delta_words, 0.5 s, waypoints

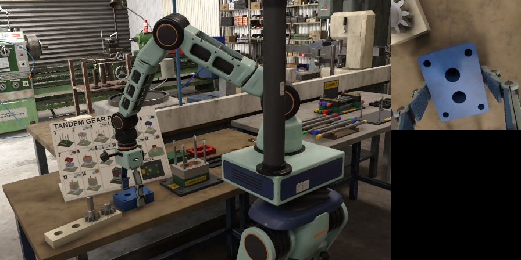R -251 586 1236, 0 100 0, -61 0 79, 90. Base. Camera 608, -1 27 96, 100 5 0

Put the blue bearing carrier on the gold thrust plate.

R right 8 up 92 away 7 tipaway 0 close 11 B500500500
